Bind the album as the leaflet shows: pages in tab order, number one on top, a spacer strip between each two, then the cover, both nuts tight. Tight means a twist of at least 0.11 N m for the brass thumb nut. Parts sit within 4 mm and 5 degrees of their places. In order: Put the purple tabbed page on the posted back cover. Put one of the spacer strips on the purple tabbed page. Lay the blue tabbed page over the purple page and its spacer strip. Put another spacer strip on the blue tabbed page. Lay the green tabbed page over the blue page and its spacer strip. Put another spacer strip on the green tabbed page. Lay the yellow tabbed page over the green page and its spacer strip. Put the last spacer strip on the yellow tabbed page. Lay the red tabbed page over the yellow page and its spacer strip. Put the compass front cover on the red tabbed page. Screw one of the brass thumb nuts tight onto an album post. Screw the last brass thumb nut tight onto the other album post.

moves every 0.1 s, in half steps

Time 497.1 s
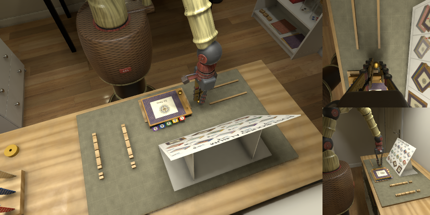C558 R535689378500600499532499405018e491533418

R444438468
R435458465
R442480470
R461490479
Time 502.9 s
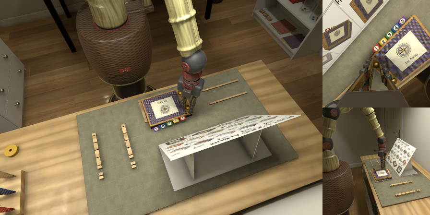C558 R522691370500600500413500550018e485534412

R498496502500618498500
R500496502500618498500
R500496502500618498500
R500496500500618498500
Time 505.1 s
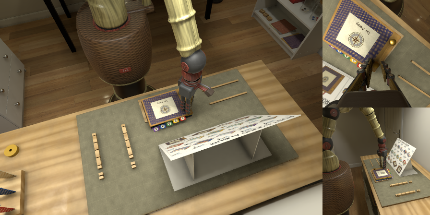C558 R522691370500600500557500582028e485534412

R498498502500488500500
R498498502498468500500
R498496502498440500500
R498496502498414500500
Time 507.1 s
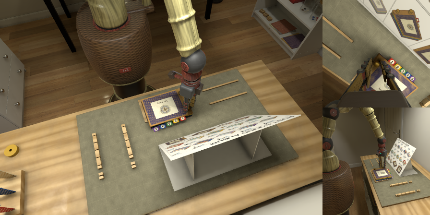C558 R522691370501600500461501408028e485534412

R498496500498388500500
R498496502498388500500
R498496502498388500500
R498498502498390502500
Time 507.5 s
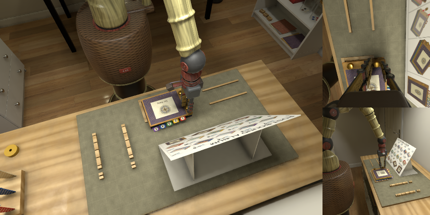C558 R522691370501600500536500407028e485534412

R498498502498390502500
R498496502500388502500
R498496502500388500500
R498496502498388500500
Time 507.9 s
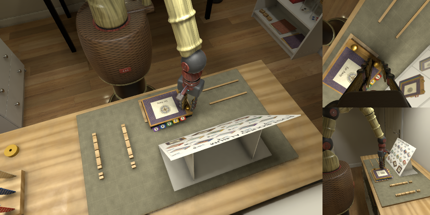C558 R522692370500600500591500458028e485534412

R498498502498390500500
R498496502498388500500
R498496502500400500500
R498496502500420500500
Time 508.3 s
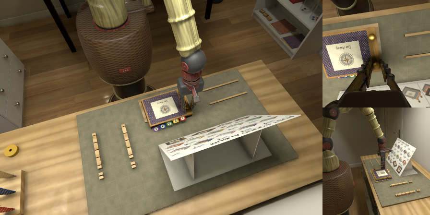C558 R522691370501600500596499528028e485534413

R498496502500450500500
R498496502500476500500
hold
hold
R498498502500500500472
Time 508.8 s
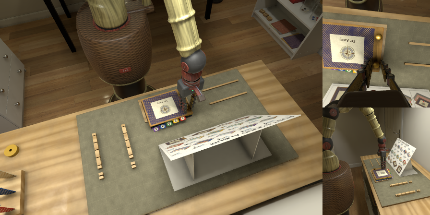C558 R522691370500600500590500543028e485534413

hold
hold
hold
hold
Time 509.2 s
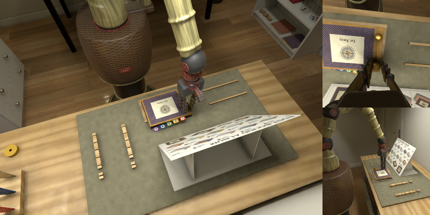C558 R522692370500600500590500543024e485534412

hold
hold
hold
hold
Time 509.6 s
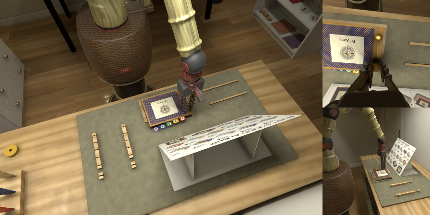C558 R522692370500600500590500543018e485534412

hold
hold
hold
R498496500498522500500
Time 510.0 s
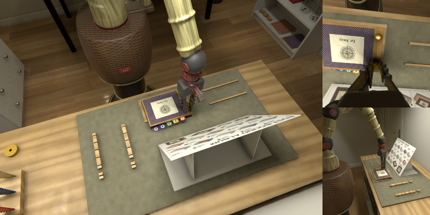C558 R522692370500600500590500543018e485534412

R498496500500546500500
R498496502500576500500
R498496502500598500500
R498496502500610500500
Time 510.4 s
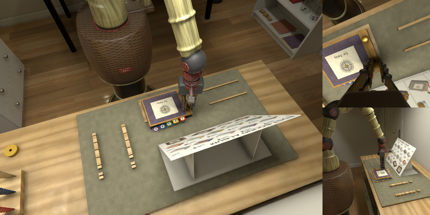C558 R522692370500600500599500488018e485534413

R496496501500612498500
R496496501500612498500
R496496501502612498500
R498496502502612500500
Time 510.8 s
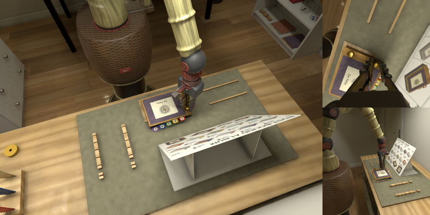C558 R522692370501600500563499423018e485534413

R496496501502612500500
R495496503502612500500
R495496503502612498500
R495496503502612498500
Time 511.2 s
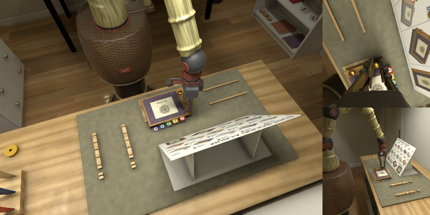C558 R523692370501600499492499400018e485534413

R495496503502612500500
R495496503502612500500
R495496503502612498500
R495496503502612498500
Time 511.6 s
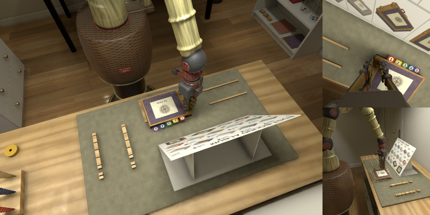C558 R522692370500600499425499434018e485534413

R495496503502612498500
R497496504504612499500
R497496504503612496500
R497496504503612496500
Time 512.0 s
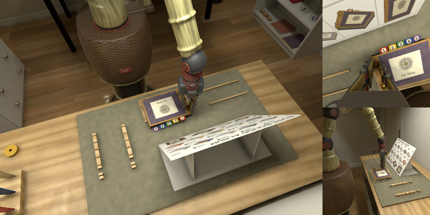C558 R522692370500600500400500505018e485534413

R499496504501612496500
R499496504500612498500
R499496504500612498500
R500496502500612498500
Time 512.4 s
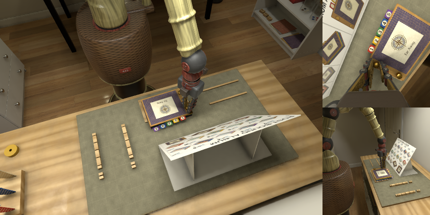C558 R522692370500600500432500573018e485534413

R500496502501612496500
R500496502501612496500
R500496502500612498500
R500496500500612498500
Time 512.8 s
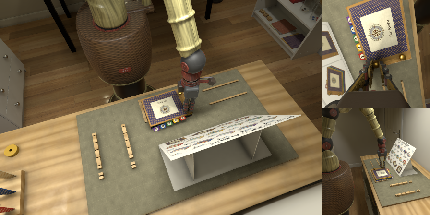C558 R522692370500600500502500600018e485534413

R500496500500608498500
R500496500500592498500
R500496500500568500500
R500496500500538500500
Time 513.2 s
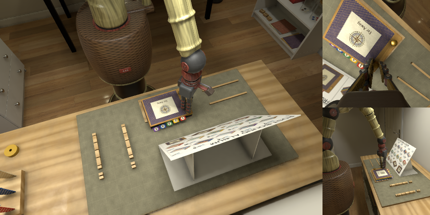C558 R522692370500600500556500583018e485534413

hold
hold
hold
R498496500500500498510
hold
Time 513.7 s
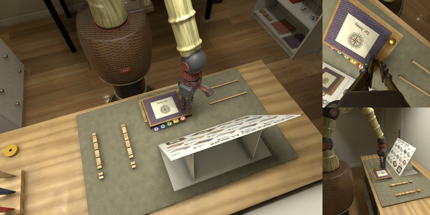C558 R522692370500600500559500581018e485534412

hold
hold
hold
hold
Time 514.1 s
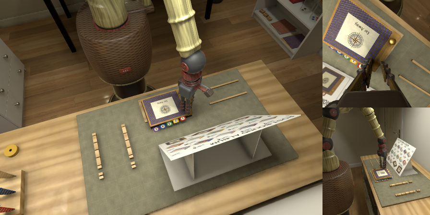C558 R522692370501600500559500581028e485534412

R498496502500488500500
R498496502500468500500
R498496502498440500500
R498498502498412500500
